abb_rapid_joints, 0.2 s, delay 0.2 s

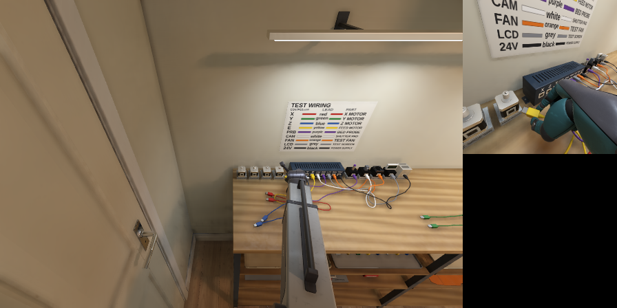R joints 32 76 102 -12 -30 61, 670 -373 908, 49 14 -86, 27 -96 0, 0, tips 15 34 121, 16 62 122, 7 32 72, -8 29 65, -17 31 58. Torso joints 714. Base. Camera 35 145 1704, 74 -23 -64, -30 -95 0
MoveAbsJ [31.8,76.0,102.1,-12.1,-30.4,60.7], vmax, fine, tool0;
g_MoveTo 0.0;
Set_thumb [15.5,34.3,121.1];
Set_index [15.8,62.4,121.9];
Set_middle [7.2,32.2,72.0];
Set_ring [-7.7,29.0,65.4];
Set_little [-16.7,31.2,57.7];
Set_torso [713.6];
Set_base [0.0,0.0,0.0];

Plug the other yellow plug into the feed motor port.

MoveAbsJ [28.8,76.0,94.7,-24.8,-33.9,79.7], vmax, fine, tool0;
Set_thumb [15.6,38.0,119.2];
Set_index [16.0,58.6,121.0];
Set_middle [6.9,32.2,72.2];
Set_ring [-7.9,29.4,64.1];
Set_little [-16.3,31.1,58.7];
Set_base [0.1,0.1,0.0];
